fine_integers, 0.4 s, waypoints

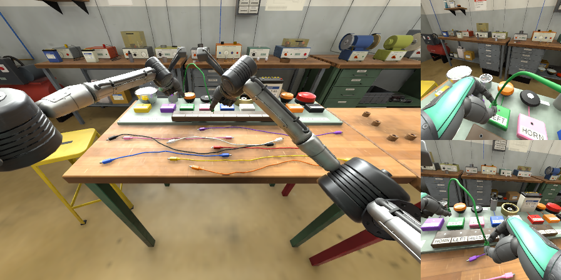R 678 -11 982, 28 44 -85, 90 -44 7, 1, tips 15 35 124, 16 57 126, 6 45 63, -10 42 56, -22 41 51. L 826 133 972, 44 -42 -79, -77 -63 -9, 0, tips 14 -35 124, 16 -57 125, 7 -44 64, -10 -43 57, -22 -41 52. Base. Head 0 27. Camera 190 0 1222, 77 0 -64, 0 -100 0
67765,-1121,98238,-23767,-15214,-7248,81,1532,3495,12432,1597,5654,12567,641,4499,6287,-1046,4226,5602,-2192,4139,5080,82561,13312,97222,25190,-12369,9065,38,1353,-3542,12365,1593,-5729,12512,653,-4433,6422,-971,-4271,5701,-2174,-4131,5204,0,0,0,10,4708

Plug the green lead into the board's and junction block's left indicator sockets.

68891,813,97339,-22444,-13057,-9304,0,1661,4543,12124,1773,4588,12190,637,4494,6267,-1068,4252,5575,-2151,4137,5073,84743,12265,95399,24914,-10749,10426,55,1480,-3876,12248,1587,-5461,12426,649,-4504,6380,-1068,-4283,5750,-2089,-4088,5232,0,-6,-3,2,4707
